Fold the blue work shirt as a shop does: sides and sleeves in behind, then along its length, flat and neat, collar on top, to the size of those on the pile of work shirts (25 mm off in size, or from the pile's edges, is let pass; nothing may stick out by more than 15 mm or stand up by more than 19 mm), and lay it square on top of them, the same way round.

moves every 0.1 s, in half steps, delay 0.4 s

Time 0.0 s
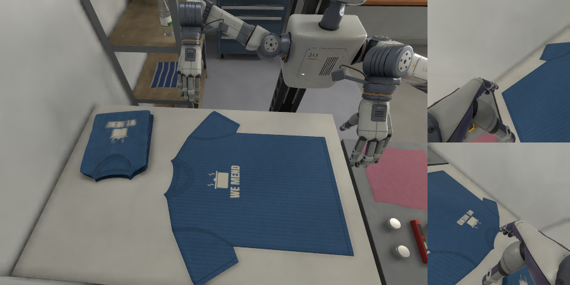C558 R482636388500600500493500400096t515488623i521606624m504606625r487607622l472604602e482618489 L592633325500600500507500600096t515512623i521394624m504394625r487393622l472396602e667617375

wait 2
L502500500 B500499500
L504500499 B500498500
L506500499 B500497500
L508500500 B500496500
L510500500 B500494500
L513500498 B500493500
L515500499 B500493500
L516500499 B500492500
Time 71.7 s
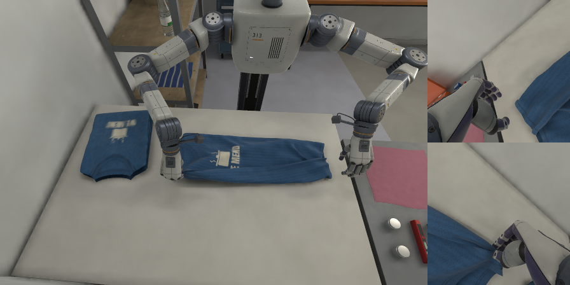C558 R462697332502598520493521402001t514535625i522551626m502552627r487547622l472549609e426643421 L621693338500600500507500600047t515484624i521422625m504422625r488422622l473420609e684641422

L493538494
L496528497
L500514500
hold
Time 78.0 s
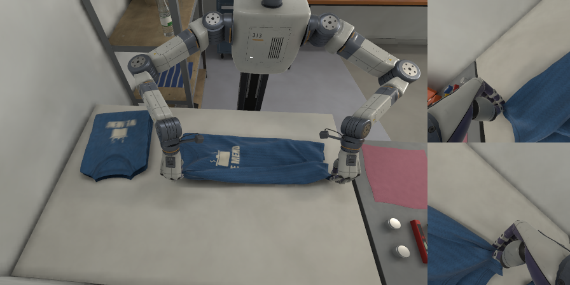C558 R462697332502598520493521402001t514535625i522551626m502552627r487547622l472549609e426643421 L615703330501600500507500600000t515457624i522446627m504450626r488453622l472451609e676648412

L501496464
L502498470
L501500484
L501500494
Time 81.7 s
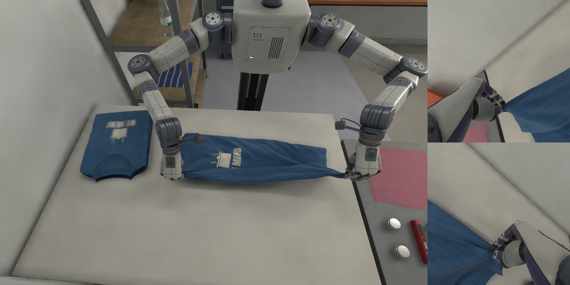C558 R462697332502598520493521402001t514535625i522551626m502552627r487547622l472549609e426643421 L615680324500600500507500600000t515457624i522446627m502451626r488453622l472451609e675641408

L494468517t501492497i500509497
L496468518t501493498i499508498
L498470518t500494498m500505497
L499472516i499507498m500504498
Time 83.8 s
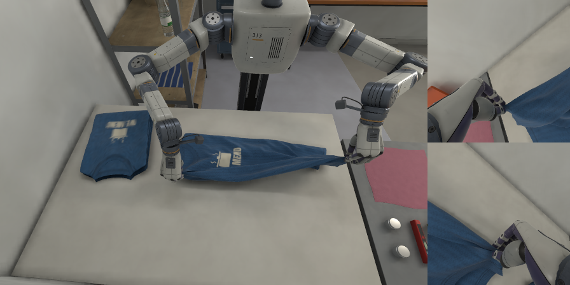C558 R462698332502598521493522403001t514535625i522551626m502552627r487547622l472549609e427644419 L612667332500600500507500600000t515460626i522448626m504451627r488453622l472451609e676637409

R499520485506500499500 L503526486
R499518485506500501500 L502524488e500502500
R499516485504500501500 L502520490
R500512490504500501500 L502516492
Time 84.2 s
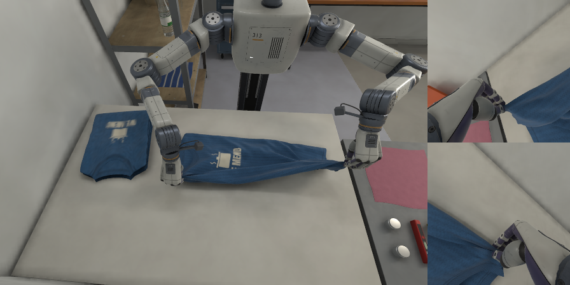C558 R462701329502597525494525403001t514535625i522551626m502552627r487547622l472549609e429645417 L612672330500600500507500600000t515458625i521448626m505451627r488453622l472451609e676639409

R499508494 L501512494
R499504496 L501506496
hold
hold
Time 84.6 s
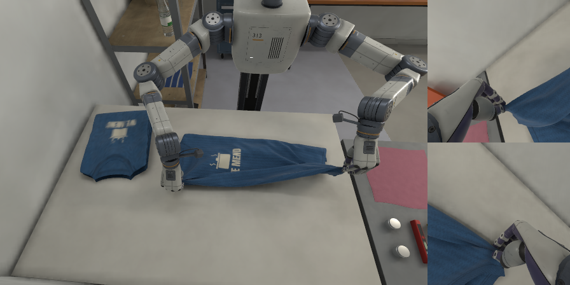C558 R462705326502596529494529405001t514535625i522551626m502552627r487547622l472549609e433646413 L613677327500600500507500600000t515458625i522448626m505452627r488453622l472451609e676640408

R500500500
hold
Rt506536482i497481491m503489493r500503500l499503501
Rt503515494i499498498m502502497r499511501l498511501
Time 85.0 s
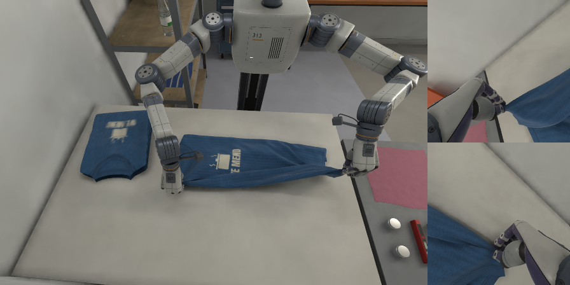C558 R462706325502595530493530405001t514535625i522551626m502552627r487547622l472549609e434647411 L613678327500600500507500600000t515458625i522448626m505452627r488453622l472451609e675640408

Rt501494499i499515500m501513500r499519501l499517501
Rt501487500i499517500m501515499r500515500l501518500
Rt501484501i499518499m502516499r501508499l501510499
Rt500491500i500508499m501508499r501507499l501507499
R500500500500500498500t500498500i500502500m500502500
Rt500501500l501502500
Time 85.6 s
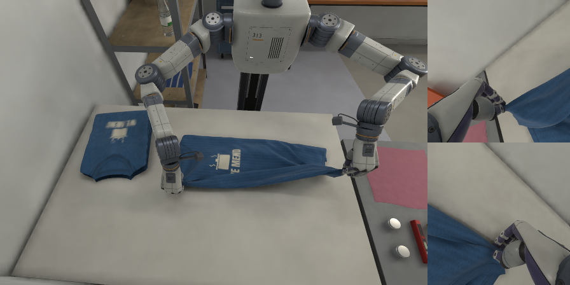C558 R462706325502595530493530405005t514537623i521556626m503557626r487558623l470560610e434647411 L613678327500600500507500600000t515458625i522448626m505452627r488453622l472451609e675640408

hold
hold
hold
hold
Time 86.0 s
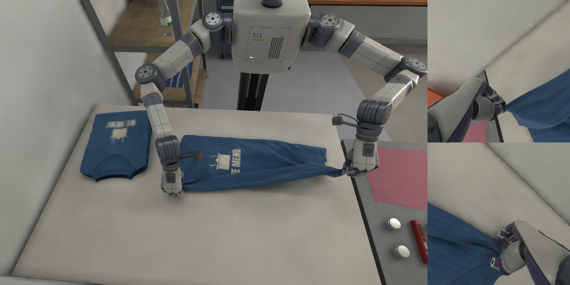C558 R462706325502595530494530405033t515523624i521571625m504571625r488570622l472572609e434647411 L613678327500600500507500600000t515458625i522448626m505452627r488453622l472451609e675640408

R500494498
R499486494
R500476490
R498468487502500500500
R500462490500500500500
R501456496496500499500
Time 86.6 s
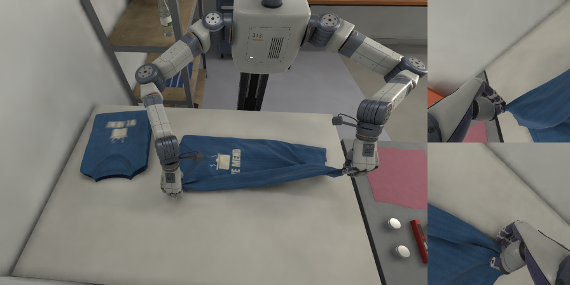C558 R462706325502595530494530405031t515524624i521570626m504570625r488571622l473572609e434647411 L613678327500600500507500600000t515458625i522448626m505452627r488453622l472451609e675640408

R504454503494500501500
R509452508491500502500
R516454513490500500500
R521458518490500500500e480482520
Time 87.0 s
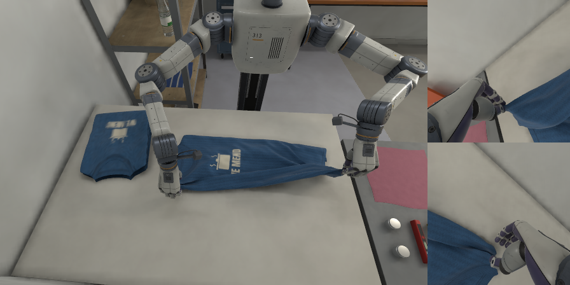C558 R462699323503595530494530405031t515524624i521570626m504570625r488571622l473572609e435644409 L613678326500600500507500600000t515458625i522448626m505452627r488453622l472451609e675640408

R520462522492500500500
R521466525494500501500
R520474522494500501500
R515480517
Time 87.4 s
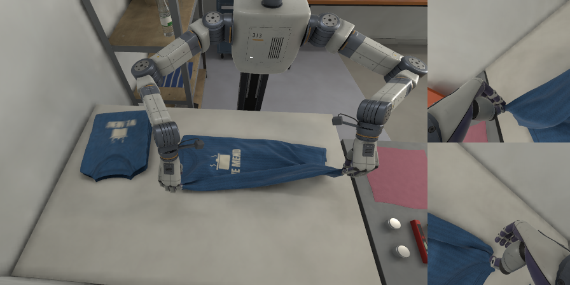C558 R465687325502597523493523403031t515524624i521570626m504570625r488571622l473572609e431640413 L613678327500600500507500600000t515458625i522448626m505452627r488453622l472451609e675640408

R508490512498500500500
R503496505
hold
hold
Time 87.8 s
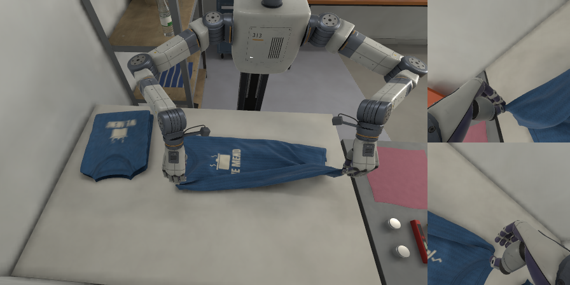C558 R469681330501598518493518402031t515524624i521570626m504570625r488571622l473572609e428638416 L613678327500600500507500600000t515458625i522448626m505452627r488453622l472451609e675640408

R513500505t500505500i500494500m500495500r500495500l500495500
R529500510498500500500
R542500517496500499500i500494500m500495500r500495500l500495500
R547500520496500499500t500504500i500494500m500495500r500495500l500495500
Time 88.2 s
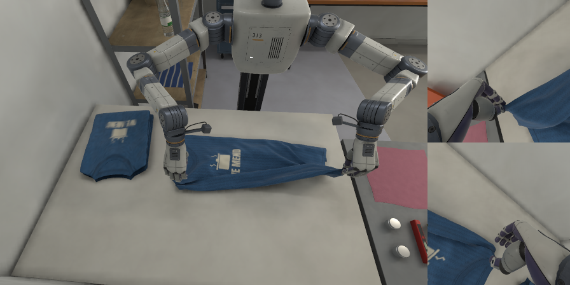C558 R469681330501598518493518402031t515524624i521570626m504570625r488571622l473572609e427638417 L613678327500600500507500600000t515458625i522448626m505452627r488453622l472451609e675640408

R554500523496500501500t500504500i500494500m500495500r500495500l500495500
R562502527496500501500i500494500m500494500r500494500l500495500
R569502530496500501500t500504500i500494500m500494500r500494500l500495500
R573502531496500501500t500504500i500493500m500494500r500494500l500495500e514502482
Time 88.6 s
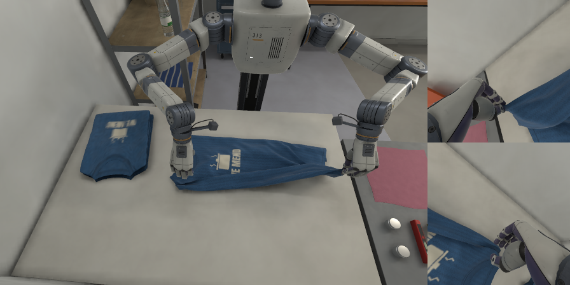C558 R476681333502599516493516401021t515528624i521564626m504565625r488565622l472567609e428639417 L613678327500600500507500600000t515458625i522448626m505452627r488453622l472451609e675640408

R579502532494500501500t499504500i500493499m500494499r500494500l500494500e519504477
R583502535494500501500t499504500m500494500r500494500l500494500e524506472
R587504536494500499500t500504500
R589504536494500499500t500505500
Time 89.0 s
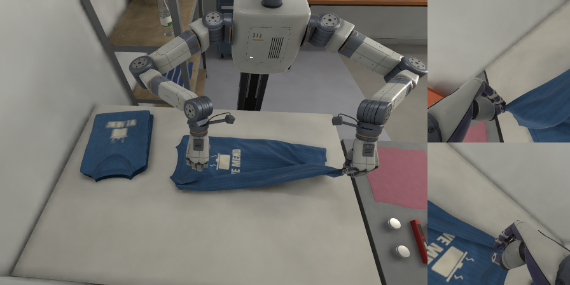C558 R489681339501599512493512401008t516533624i521556626m504557626r488558622l472560609e430640415 L613678327500600500507500600000t515458625i522448626m505452627r488453622l472451609e675640408

R588506538494498501500t500505500
R588506538492500500500t500503500
R589506536492500500500t501511496i500494498m500497498
R590508537494500501500t503524489i499487494m501494496e564510454
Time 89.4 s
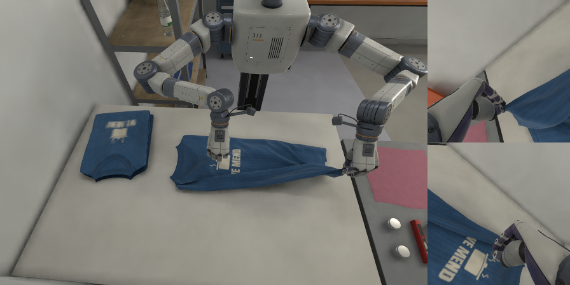C558 R507682346501600507493507401000t515538624i521550625m504551626r488551622l472553609e435642409 L613678327500600500507500600000t515458625i522448626m505452627r488453622l472451609e675641408

R592512539t504527487i498484493m501493496
R590516539t503517493i498489496m501496498
R592524539t501506497i498495498m500499499
R589530536t500498500i498498499m499500500
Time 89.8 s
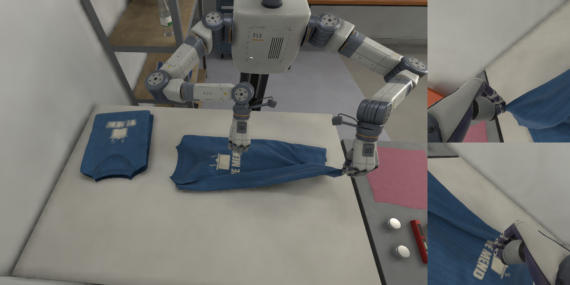C558 R526683354501600501493501400000t515542624i522551625m504549625r488551622l472553609e446646400 L613678327500600500507500600000t515458625i522448626m505452627r488453622l472451609e675640408

R577534532m499500500e576522479
R564538525i500498499e562516486
R547540520e546522495
R534542515m501500500
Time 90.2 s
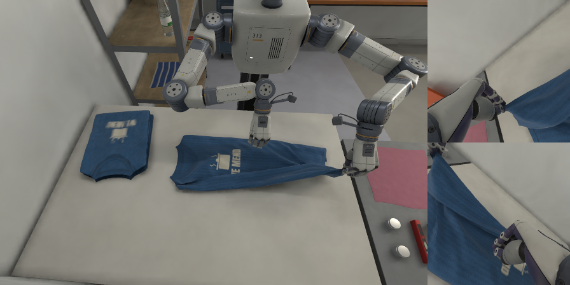C558 R549688363500600500493501400000t514543623i522551626m504549624r488551622l472553609e467651390 L613678327500600500507500600000t515458625i522448626m505452627r488453622l472451609e675641408

R520544510
R515548507
R509544504
R506536501
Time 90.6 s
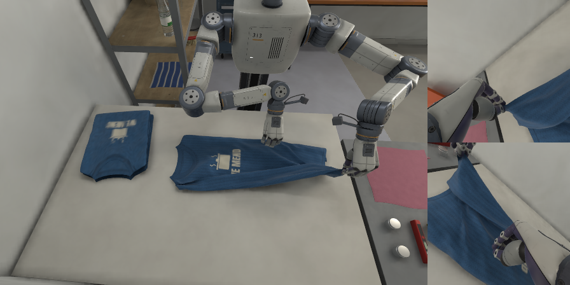C558 R559696367500600501493501400000t514541623i522551625m503549625r488551622l472553609e477654388 L613678327500600500507500600000t515458625i522448626m505452627r488453622l472451609e675640408

R502522500m500497500r500496500l500498500
Rt502516493i498490496m500494498l500496500
Rt504529485i497483492m501490495
Rt506536479i497479489m501489494
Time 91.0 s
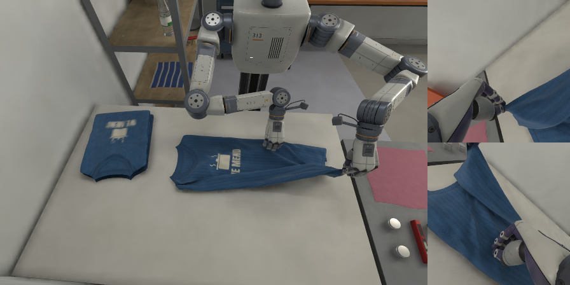C558 R562706369500600501493501400000t514541623i522551625m504550625r488551622l472553609e480661390 L613678327500600500507500600000t515458625i522448626m505452627r488453622l472451609e675640408

Rt506534480
R500502500t505532481
R500508500
R500512500
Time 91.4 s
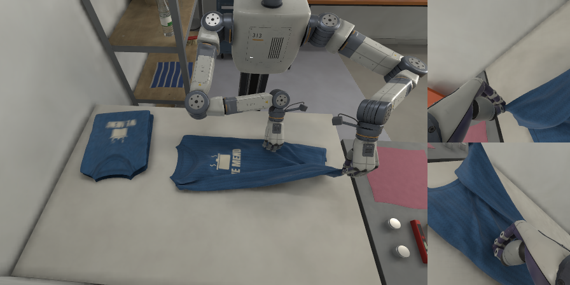C558 R562707369500600501493501400000t515546622i522550625m506548625r488547622l472549609e480661390 L613678327500600500507500600000t515458625i522448626m505452627r488453622l472451609e675640408

R500512500
R500512500
R500512500
R500512500
